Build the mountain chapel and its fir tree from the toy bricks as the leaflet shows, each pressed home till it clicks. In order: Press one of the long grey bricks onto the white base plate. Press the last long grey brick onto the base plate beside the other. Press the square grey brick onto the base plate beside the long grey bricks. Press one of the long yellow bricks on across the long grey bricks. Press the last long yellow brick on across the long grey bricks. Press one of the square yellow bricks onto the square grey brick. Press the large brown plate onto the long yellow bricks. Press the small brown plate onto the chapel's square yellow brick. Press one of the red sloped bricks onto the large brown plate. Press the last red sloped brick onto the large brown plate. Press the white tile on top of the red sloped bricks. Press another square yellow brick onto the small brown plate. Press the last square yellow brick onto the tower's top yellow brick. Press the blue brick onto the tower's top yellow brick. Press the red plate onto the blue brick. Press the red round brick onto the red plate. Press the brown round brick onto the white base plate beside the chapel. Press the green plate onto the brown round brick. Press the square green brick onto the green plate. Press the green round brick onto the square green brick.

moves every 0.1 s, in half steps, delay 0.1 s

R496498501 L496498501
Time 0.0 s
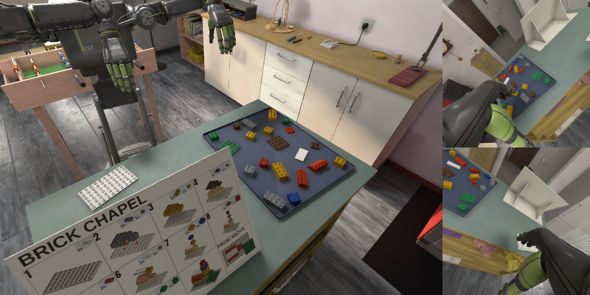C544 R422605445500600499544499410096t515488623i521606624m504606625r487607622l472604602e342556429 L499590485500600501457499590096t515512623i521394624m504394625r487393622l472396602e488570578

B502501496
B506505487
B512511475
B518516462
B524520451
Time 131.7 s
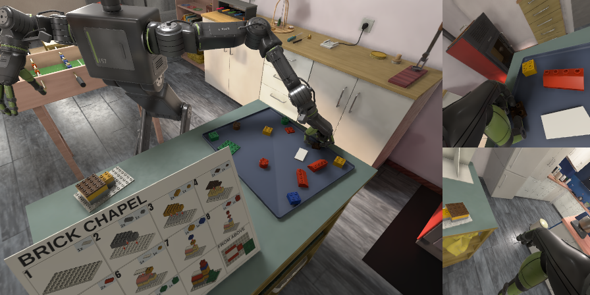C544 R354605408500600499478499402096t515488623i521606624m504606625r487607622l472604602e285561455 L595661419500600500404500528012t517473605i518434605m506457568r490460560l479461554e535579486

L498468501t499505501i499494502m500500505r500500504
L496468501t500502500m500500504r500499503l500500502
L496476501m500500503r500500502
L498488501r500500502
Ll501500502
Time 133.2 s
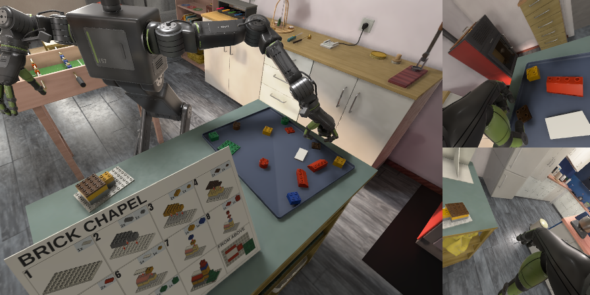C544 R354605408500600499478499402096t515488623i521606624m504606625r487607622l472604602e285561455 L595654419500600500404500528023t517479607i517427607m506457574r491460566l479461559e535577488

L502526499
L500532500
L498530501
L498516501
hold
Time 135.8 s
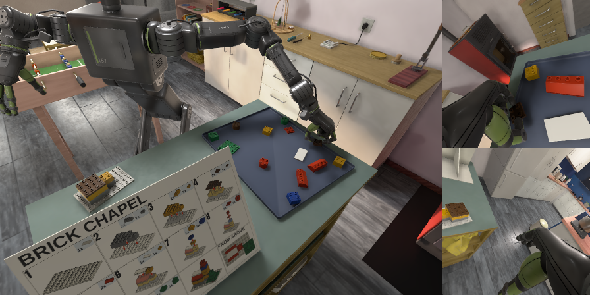C544 R354604408499600499478499402096t515488623i521606624m504606625r487607622l472604602e285561455 L594655419500600500404500527015t517474607i517432608m506457565r491459558l479460552e535578487

L416450480500506500500
L402470476501508502500
L397484473501506502500m500499499r500499499l500499499
L394490471500506500500e500502500
L394492471500506500500e502506493
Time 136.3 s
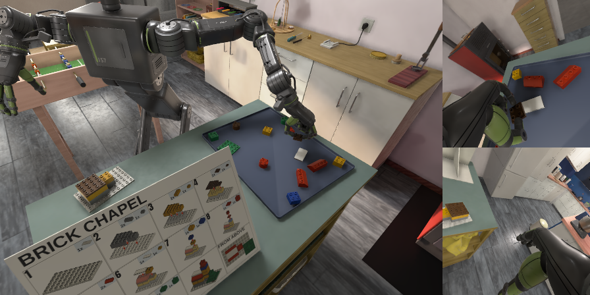C544 R354605408500600499478499402096t515488623i521606624m504606625r487607622l472604602e285561455 L570645413500600500405501532015t517474607i518433608m506455563r490458556l478459551e533574494

L395494473501508502500e504504484
L395494473502508501500e507502473
L395494473501506502500e509502464
L395494473501506502500e510508462
L395494473501508502500
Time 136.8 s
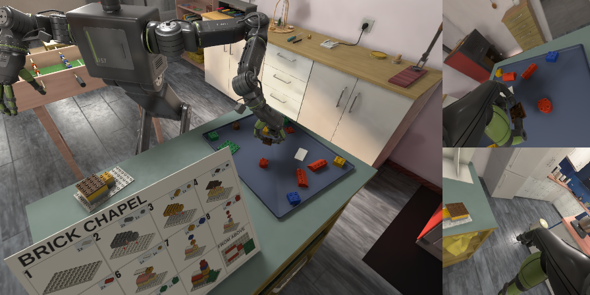C544 R354605408500600499478499402096t515488623i521606624m504606625r487607622l472604602e285561455 L541644405500600500407500538016t517474607i518433608m506455563r490458556l478458551e535575489

L395494473500508500500
L395492473500506500500
L395494473500506500500
L395496473501506502500
L395494473501508502500
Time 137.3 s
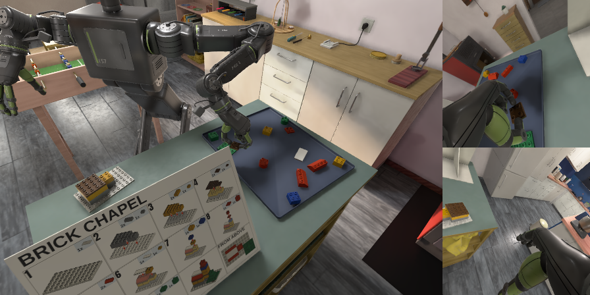C544 R354605408500600499478499402096t515488623i521606624m504606625r487607622l472604602e285561455 L512643398500600499410501544016t517474607i518433608m506455563r490458556l478458551e537578471

L395494473502508499500
L395494473502506499500
L393494474501506502500e463514384
L394494476501506502500e452510387
L395494475500506500500e440508388
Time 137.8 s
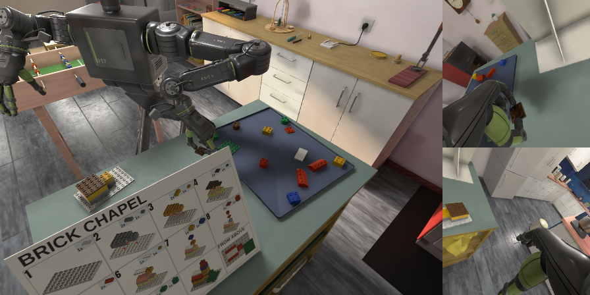C544 R354605408499600499478499402096t515488623i521606624m504606625r487607622l472604602e285561455 L483641390500600500413500550016t517474607i518433608m506455563r490458556l478458551e530583440

L395496475500508500500
L395496475500508500500e421504402
L396496477501506502500e412482408
L395494475501506502500e407464414
L395494475500508500500e399454427
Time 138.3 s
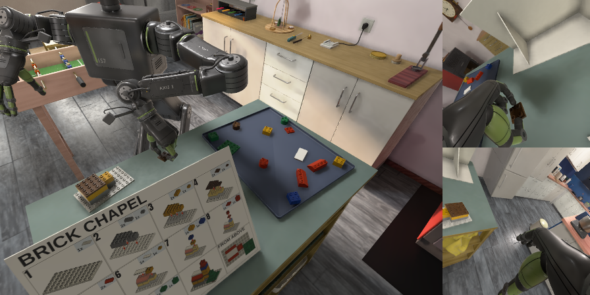C544 R354605408500600500478499402096t515488623i521606624m504606625r487607622l472604602e285561455 L455641383500600500416500555016t517474607i518433608m506455563r490458556l478458551e510583412

L394494476500508500500e393446436
L395494475500506500500e390440450
L397496475499506502500e392456462
L404502477499508502500e405486473
L411506479e413506479
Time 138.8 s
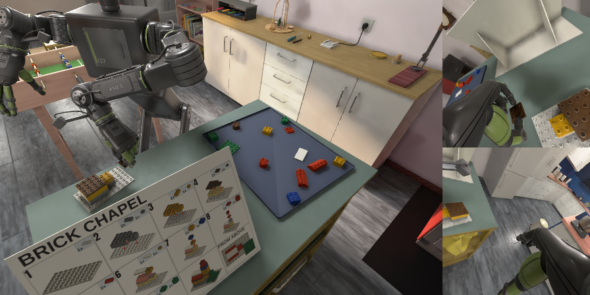C544 R353605408500600499478499402096t515488623i521606624m504606625r487607622l472604602e285561455 L426640376500600500420500560016t517474607i518433608m506455563r490458556l478458551e480569396

L429520484500504500500e429518484
L451528489500504500500e445522490
L476534494e474522495
L494530500
L502518501
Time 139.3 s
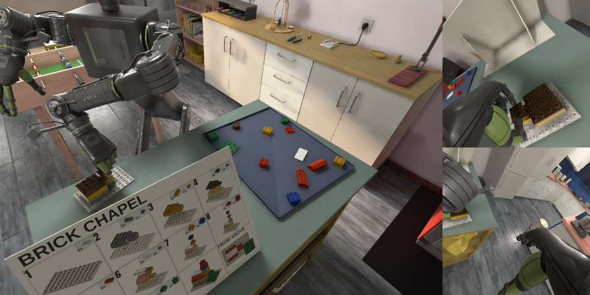C544 R353605408500600500478499402096t515488623i521606624m504606625r487607622l472604602e285561455 L411647372501600500422500563016t517474607i518433608m506455563r490458556l478458551e463573392

hold
hold
hold
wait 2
L505498503
hold
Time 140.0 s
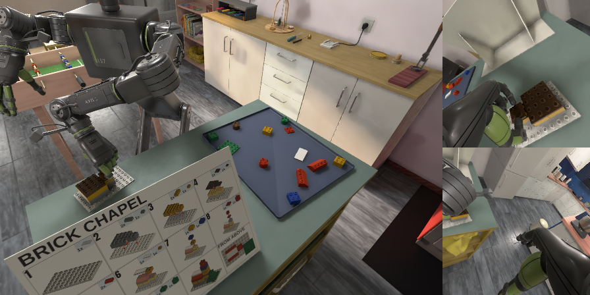C544 R353605408500600499478499402096t515488623i521606624m504606625r487607622l472604602e285561455 L412649372500600500422500563016t517474607i518433608m506455563r490458556l478458551e463575392

hold
hold
L500498500498498499500
L497498497497496497500
hold
L500500500
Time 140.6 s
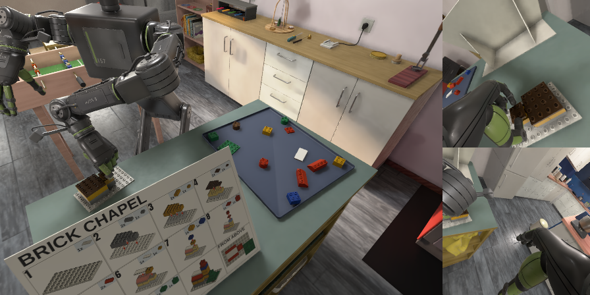C544 R354605408500600499478499402096t515488623i521606624m504606625r487607622l472604602e285561455 L412649372501600499421502561016t517474607i518433608m506455563r490458556l478458551e462575392

L501504502t502492497r500499500
L503506503
L503504503
hold
hold
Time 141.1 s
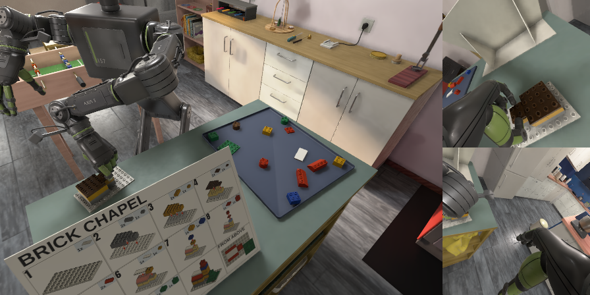C544 R354605408500600499478499402096t515488623i521606624m504606625r487607622l472604602e285561455 L411650372502600499421502561016t518475607i518433608m506455563r490457556l478458551e461575392

L502500501t500496498i500504498
L502496501t499500500i500501500
Lt500502500i500498500
L501494502t500504501i500496500
L501492502t500503500m500500501
L501492502t500494500i500506500m500501512r500503510l501503509
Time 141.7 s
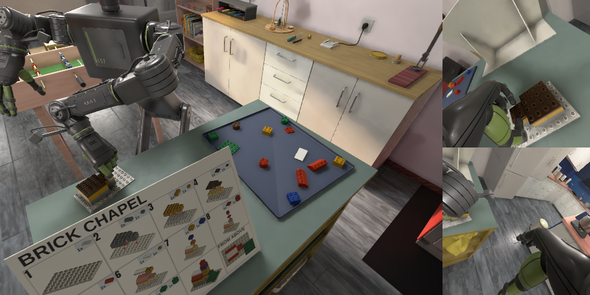C544 R354605408500600500478499402096t515488623i521606624m504606625r487607622l472604602e285561455 L412650372502600499421502561018t518476607i518431608m506455563r490457556l478458551e462575392

L505492503501500502500t500488499i500510499
L507490502503500503500t500496499i500503499m500501509
Lt500492496i501507496m499500500r500500501l500500501
L503496503501500502500t500497500i500503500m500500501r500500501l500500501
L502500501t500499499i501507498m500500499r500500499l500500499
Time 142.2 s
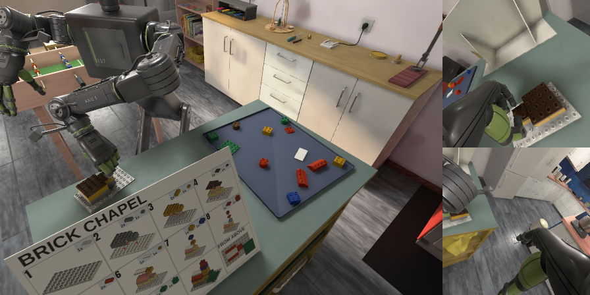C544 R354605408500600499478499402096t515488623i521606624m504606625r487607622l472604602e285561455 L412648372500600500421500561008t518470606i518436607m506456574r490460566l479461559e463574392

Lt500503502i500501502m500500502r500500501l500500501
L501502502t500501500i500502500m500500501
L501502502t501491497i501507497m500500498r500499498l500499499
L501504502t500498499i500502499m500499500r499500500l501500500
L502506501t501493498i501505498m500500498r500500498l500500498
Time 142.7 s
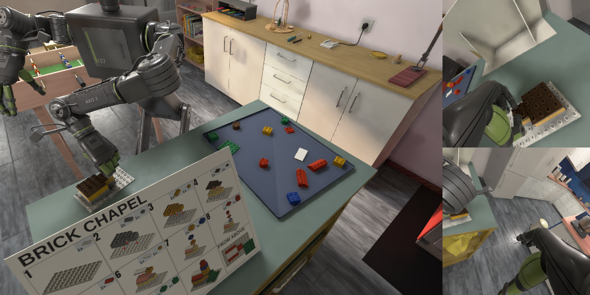C544 R353605408500600499478499402096t515488623i521606624m504606625r487607622l472604602e285561455 L412648372500600500421500561002t518466605i519443607m506457574r490460566l479461559e463575392

L502508501t499503502i499495503m500500502r500500502l500500501
L502512501i499495503r500500501l500500501
L501516504t499504503i498493504
L501522504t499505504
L503522503t500505504i499494504
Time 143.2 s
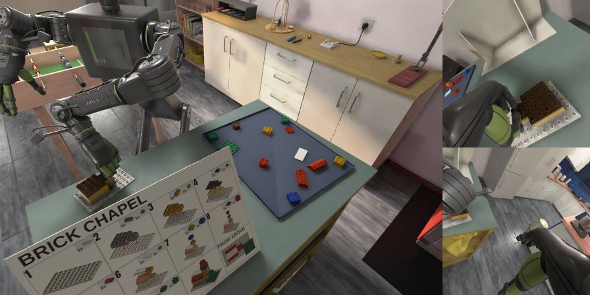C544 R354605408500600499478499402096t515488623i521606624m504606625r487607622l472604602e285561455 L412650372500600499421500561000t518463604i519443605m506457574r490460566l479461560e463576392

L503526503t500506504i499493505
Li498493505
Lt500507505i498492506
Lt500506504i498494505
Lt500501502i499498503m500500499r500500499l500500499
L502522501t501498501i500501501m500500497r500500497l501500497
L502508501t501496500i500503500
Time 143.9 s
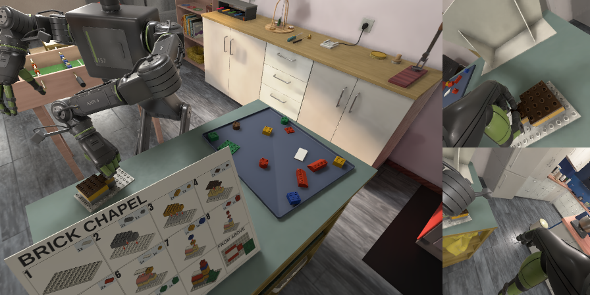C544 R354605408500600499478499402096t515488623i521606624m504606625r487607622l472604602e285561455 L412650372500600498421501561000t517463603i519443605m506457574r490460566l479461560e463576392

L501494502m500500497r500500497e498486501
L501482502t500498500i500502501m500500497r500500497l501500497e498486501
L501474504t500501500i500500501l500500498e502484501
L502470506t499503501i499497501m500500499r500500499l500500499
L501468504t500508503i499493502m500500502r500500502l500500502
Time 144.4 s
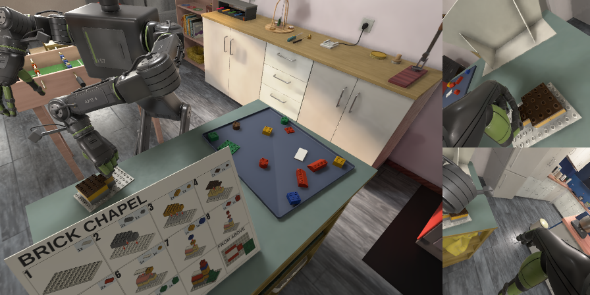C544 R353605407500600500478500402096t515488623i521606624m504606625r487607622l472604602e285561455 L412648372500600500421500561000t518460604i519445605m507456570r490460561l479461555e463574392

L502472501t500510503i499491502m500501504r500500504
L502482501t500508503i499493502r500500504
Lt499504501m500500502r500500502l500500502
Lm500499501r500500502
Lt500501499l500500502
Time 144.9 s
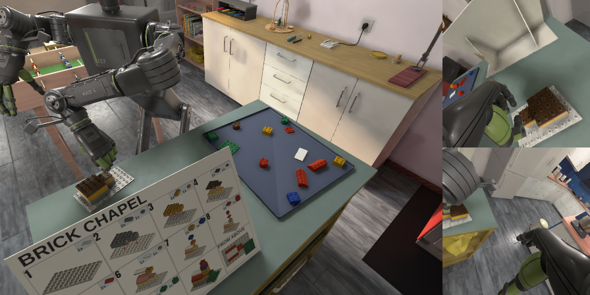C544 R354605408500600499478499402096t515488623i521606624m504606625r487607622l472604602e285561455 L412642372500600500421500561008t518470607i518436608m507457573r490460565l479461557e464571393

hold
hold
Lt500503505i499495506m499500505
Lt500513514i500483515m498496522
Lt500527518i500470517m498474544
Lt499535512i505468510m500449545
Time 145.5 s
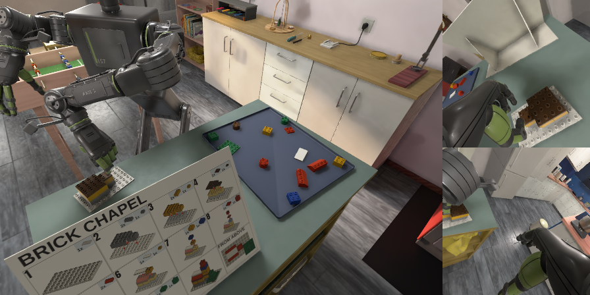C544 R354605408500600499478499402096t515488623i521606624m504606625r487607622l472604602e285561455 L412642372500600500421500561023t518478616i517424619m505456587r490460566l479461559e464571393

Lt500528504i503478502m501441529
Lt498515499i503489498m501464509
Lt498507499i503496499m501481500
hold
hold
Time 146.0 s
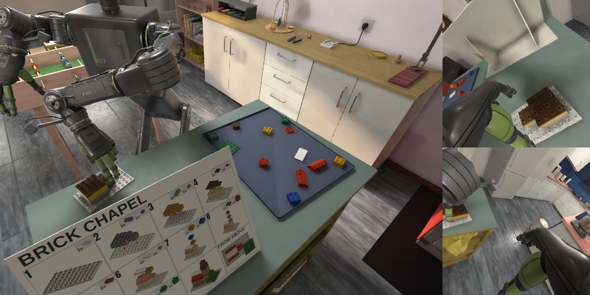C544 R354605408500600499478499402096t515488623i521606624m504606625r487607622l472604602e285561455 L412642372500600500421500561096t516511623i522397625m506397626r490460566l479461559e464571393

hold
L525496508500496500500t500490501i501506501m500506500
L553496512500490500500t500486501i500512501m500512500
L582498519500484500500t500492501i500513500m500512500
L600498524501480502500t500494500i500504500m500505500
